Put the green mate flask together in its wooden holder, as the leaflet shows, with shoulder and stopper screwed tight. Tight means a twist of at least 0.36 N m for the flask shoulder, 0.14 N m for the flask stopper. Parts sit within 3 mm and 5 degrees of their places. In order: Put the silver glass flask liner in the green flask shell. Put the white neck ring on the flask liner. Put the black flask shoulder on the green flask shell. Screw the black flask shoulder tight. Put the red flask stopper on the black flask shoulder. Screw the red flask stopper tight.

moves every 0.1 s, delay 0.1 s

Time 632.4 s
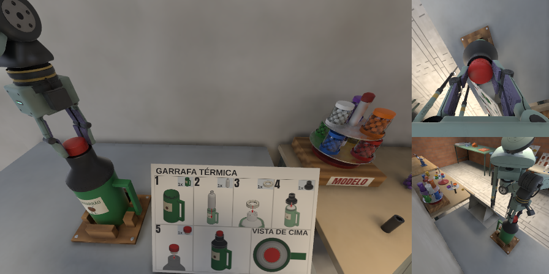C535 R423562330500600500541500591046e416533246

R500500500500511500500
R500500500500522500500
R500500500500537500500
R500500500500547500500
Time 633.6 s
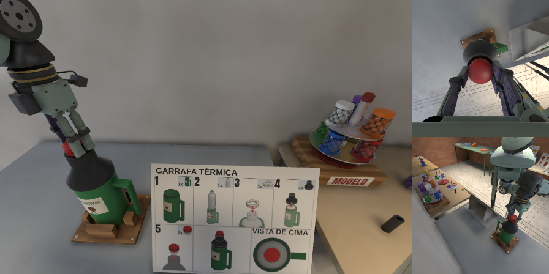C535 R423562330499600500584501446046e411542250

R500500500500555500500e500500501
R500500500500554500500e500500501
R500500500499553499500e500500501
R500500500499553500500e500500501
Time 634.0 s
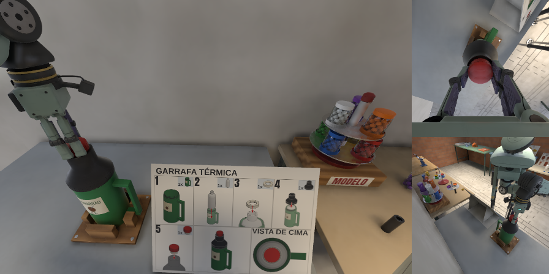C535 R423562330499600500523500403046e411542250

R501500500500554500500e500500500
R501500500500555500500e500500500
R500500500499555500500e500500500
R500500500499552500500e500500501
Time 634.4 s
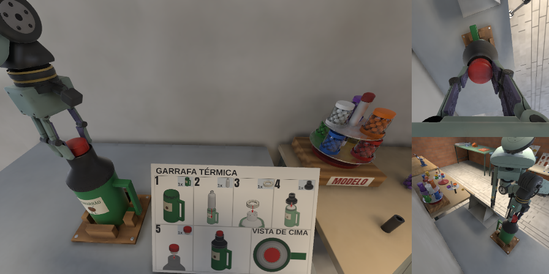C535 R423562330499600500449500414046e411543250

R500500500500544500500e500500500
R500500499500535500500e500500500
R500500499499525500500e501498500
R500500500499518500500
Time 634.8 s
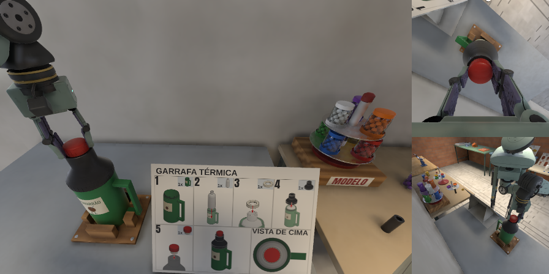C535 R423562330500600500410500456046e411543250

R500500500499513500500
R500500500500510500500e500500501
hold
hold
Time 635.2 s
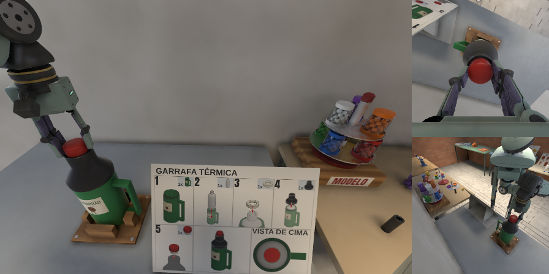C535 R423562330500600500404500471046e411543250

hold
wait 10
R500500499500501500529
hold
hold
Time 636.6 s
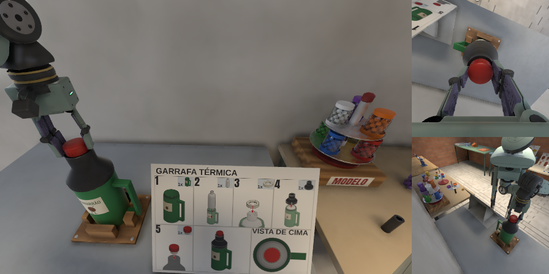C535 R423562330500600500404500471052e411543250

hold
hold
hold
hold
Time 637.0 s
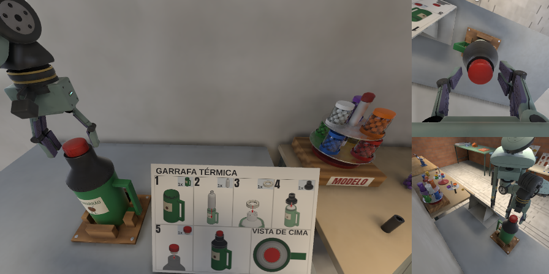C535 R423562330500600500404500472075e411543250

hold
R500496500
R500490500e505490501
R503483500500499501500e508484499
R508479498501497501500e510481498
